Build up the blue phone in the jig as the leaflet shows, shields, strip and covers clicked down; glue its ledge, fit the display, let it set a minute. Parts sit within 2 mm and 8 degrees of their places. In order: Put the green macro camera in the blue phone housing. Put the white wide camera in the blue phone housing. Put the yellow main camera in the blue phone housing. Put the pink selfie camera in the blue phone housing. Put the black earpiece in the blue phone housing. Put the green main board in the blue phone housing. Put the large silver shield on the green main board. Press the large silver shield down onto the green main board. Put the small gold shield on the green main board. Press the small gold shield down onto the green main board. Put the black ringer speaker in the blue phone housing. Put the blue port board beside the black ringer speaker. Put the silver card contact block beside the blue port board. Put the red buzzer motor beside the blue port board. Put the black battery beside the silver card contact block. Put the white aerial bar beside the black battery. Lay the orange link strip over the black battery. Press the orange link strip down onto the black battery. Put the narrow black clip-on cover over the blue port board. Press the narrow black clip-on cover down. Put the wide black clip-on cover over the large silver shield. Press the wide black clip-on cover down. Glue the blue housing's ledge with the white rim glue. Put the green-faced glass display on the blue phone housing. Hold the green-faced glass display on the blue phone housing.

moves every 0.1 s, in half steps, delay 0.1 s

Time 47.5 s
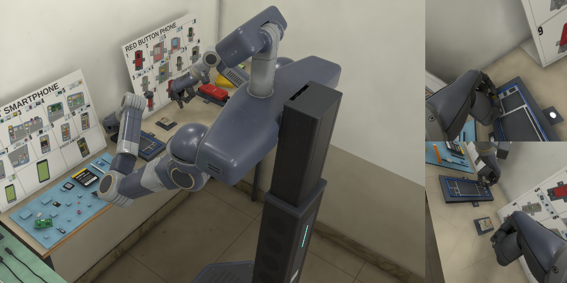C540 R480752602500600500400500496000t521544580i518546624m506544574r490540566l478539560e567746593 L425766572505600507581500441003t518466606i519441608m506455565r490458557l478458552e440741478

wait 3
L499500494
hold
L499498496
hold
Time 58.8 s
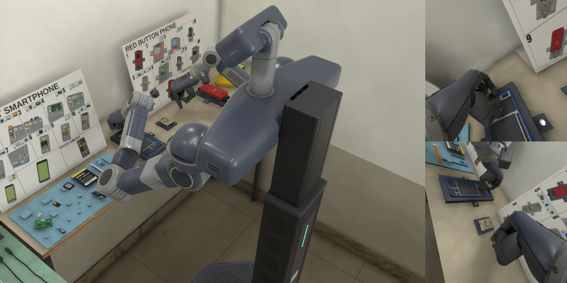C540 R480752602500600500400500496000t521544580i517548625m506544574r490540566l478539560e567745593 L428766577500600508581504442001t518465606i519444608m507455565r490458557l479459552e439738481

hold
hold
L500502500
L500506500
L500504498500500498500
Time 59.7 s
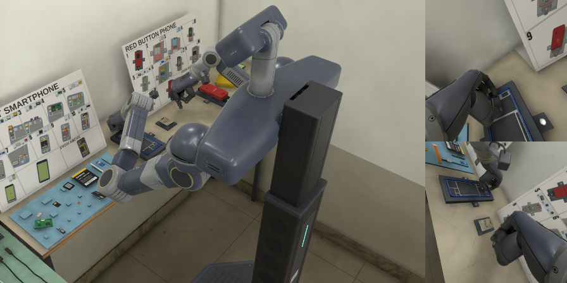C540 R479752601500600500400500496000t521544580i517548625m506544574r490540566l478539560e567745593 L428767577501600508581504441001t518466606i519444608m507455565r490458557l479459552e440739481

hold
Lt500501500i500497500m500501503r500501502l500501502
L502498498t499501500i499496500m500501505r500501504l500501504
L502490498m500501507l500501503
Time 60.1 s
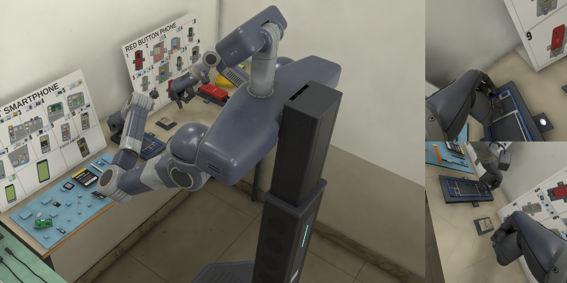C540 R479752601500600500400500496000t521544580i517548625m506544574r490540566l478539560e567745593 L428767577501600508581504441005t518468606i519441608m507455565r490458558l478459552e440738481

R497500496 L501480494500502500500t500499500i499500500m500500506
R480502489 L502482473500510500500r500500502l500500502
R456504478 L504488447500518502500
R432508468500500500500 L506496422500526502500m500500501r500500502
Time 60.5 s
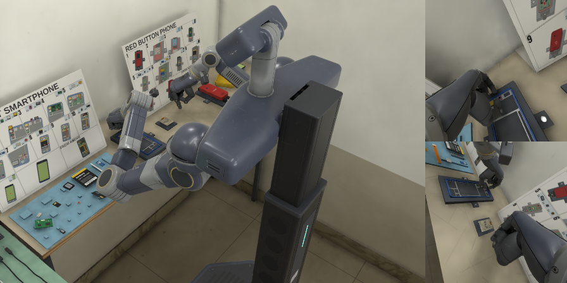C540 R478753601500600500400500496000t521544580i517548625m506544574r490540566l478539560e566745593 L428764575501600508579504439005t518467606i518439608m507456573r490459562l478460556e439738479

R415510463 L506498406500532500500r500500502l501500502e499528403
R409510460 L504498398498536500500r500500502e504526396
R408510458 L502500398498538502500r500500502e514524397
R409512460 L497500401498538502500l500500501e523520399
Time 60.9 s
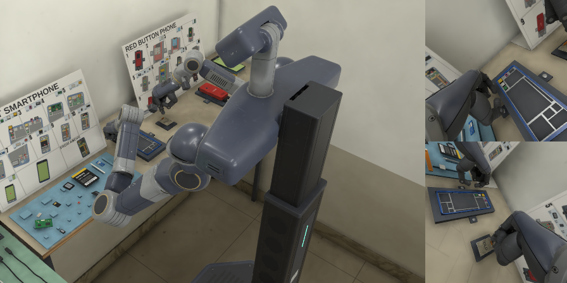C540 R458755593501600500400501496000t521544580i517548625m506544574r490540566l478539560e549742596 L429764553501600507561505421004t518467606i518440608m507456574r490459564l479460558e440746453

R409512460 L491498402498536500500r500501501l500501501e530512404
R409512460 L485500403500536500500e531506410
R413512463 L477500404500536500500e530500416
R431510470 L469500406498536500500
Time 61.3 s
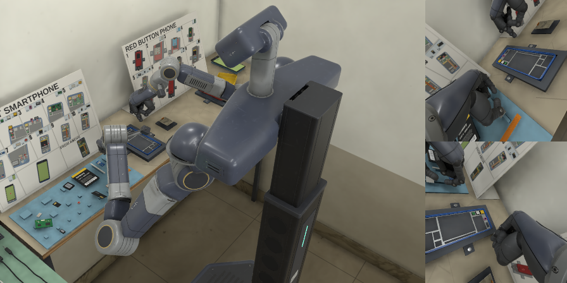C540 R440758585501600500400501496000t521544580i517548625m506544574r490540566l478539560e536738596 L427764535502600507540506408004t518467606i518440608m507456574r490460566l478461559e446748438

R452506479 L463500407498536500500
R476502490 L463500407500536500500
L463498407500538502500
L463498407498538502500
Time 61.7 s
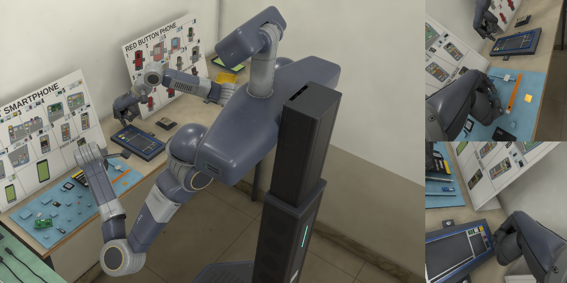C540 R429759580501600500400501496000t521544580i517548625m506544574r490540566l478539560e527735593 L420764514503600506514506401004t518467606i518440608m507456574r490460566l478461560e452747423

L463498407498536502500
L462500409500536502500e495470468
L464500409500536502500
L463498407498536502500
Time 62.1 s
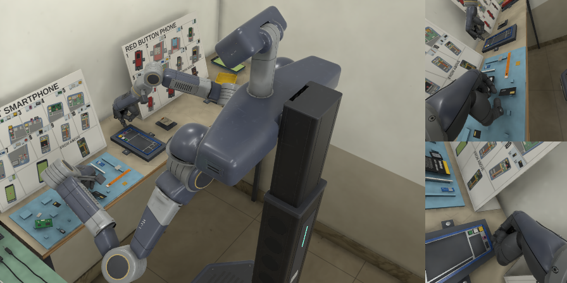C540 R429759580500600500400500496000t521544580i517548625m506544574r490540566l478539560e527735593 L411764494503600506486506401004t518467606i518440608m507456574r490460566l478461560e453743415

L464498409498536500500
L464500410500536500500
L466500414500536502500e474460488
L473504427498530502500e476462490
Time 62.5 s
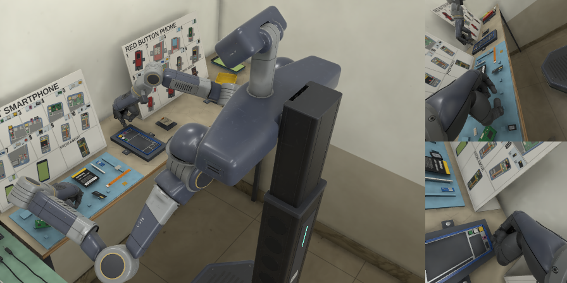C540 R429759580500600500400500496000t521544580i517548625m506544574r490540566l478539560e527735593 L403764474504600506460507408004t518467606i518440608m507456574r490460566l478461560e450736412

L480506448498522502500e481466493
L492504473e487478496
L499500492500504500500
hold
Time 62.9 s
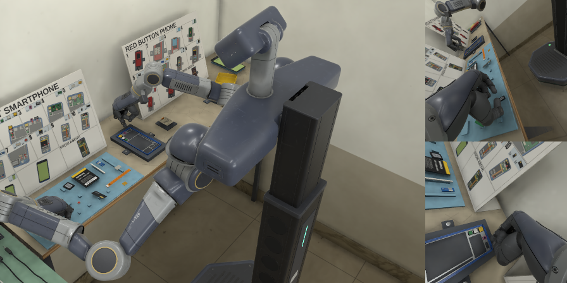C540 R429759580500600500400500496000t521544580i517548625m506544574r490540566l478539560e527735593 L398765462503600506446506416004t518467606i518440608m507456574r490460566l478461560e447729409

hold
hold
hold
R504498501 L504498501
R505498503 L505498503
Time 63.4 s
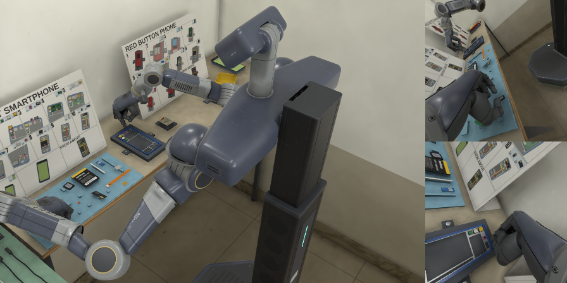C540 R429759580500600500400500496000t521544580i517548625m506544574r490540566l478539560e527735593 L398765462504600506445507417004t518467606i518440608m507456574r490460566l478461560e446729410

hold
hold
hold
R502508490 L506508499498502500500
R503516481 L508516497498504500500
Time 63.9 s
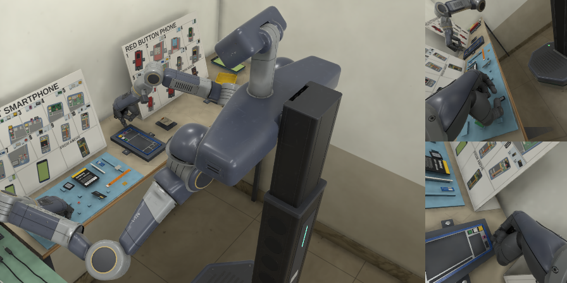C540 R429759580500600500400500496000t521544580i517548625m506544574r490540566l478539560e527735593 L398765462504600506445507417004t518467606i518440608m507456574r490460566l478461560e447729410

R503518483 L506518497
R503514493 L506516499
R504512499 L504512499
R502508502 L502508500
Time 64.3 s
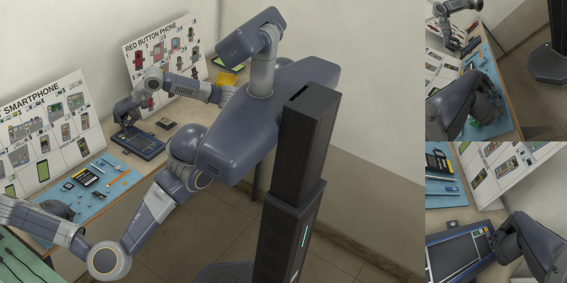C540 R429763577500600500400500496000t521544580i517548625m506544574r490540566l478539560e528738592 L399769462504600505444506417004t518467606i518440608m507456574r490460566l478461560e448731410

R502504502
hold
L502498502t500496500i501505500
Ri499501500
